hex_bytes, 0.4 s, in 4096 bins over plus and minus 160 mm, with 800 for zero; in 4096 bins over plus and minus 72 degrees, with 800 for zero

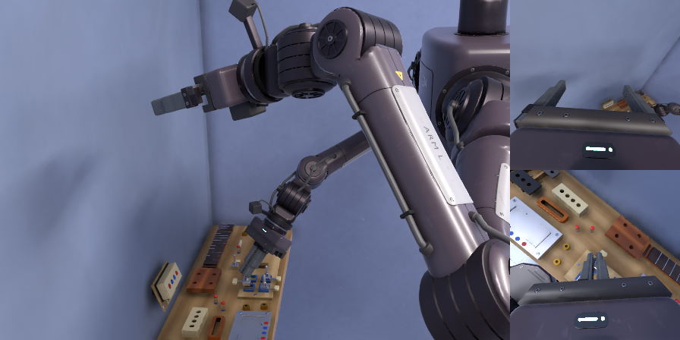R -43 680 1295, -57 79 -22, -56 -18 81, 5. L -91 163 831, -71 29 64, 66 -5 75, 110. Base. Camera 1592, -1 31 95, 100 3 0

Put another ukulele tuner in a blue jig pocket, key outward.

7CE7D785882D83B83AFFF800800800800800800000800800800
